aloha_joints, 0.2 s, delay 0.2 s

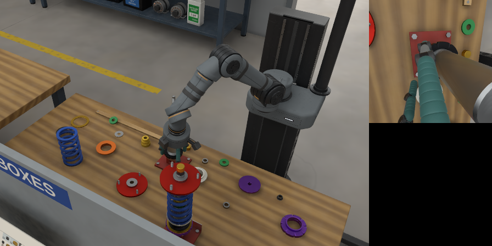R joints -3 35 42 99 -33 54 17, 494 -244 71, -19 -16 -97, -73 -64 25, 91. Torso joints 665. Base. Camera 1413 295 1159, -67 -36 -65, -49 87 2
[-0.059, 0.615, 0.728, 1.720, -0.578, 0.939, 0.291, 0.71, 0.665, 0.000, 0.000, 0.000]

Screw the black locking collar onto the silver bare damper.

[0.036, 0.600, 0.868, 1.408, -0.501, 1.266, 0.724, 0.70, 0.665, 0.000, 0.000, 0.000]
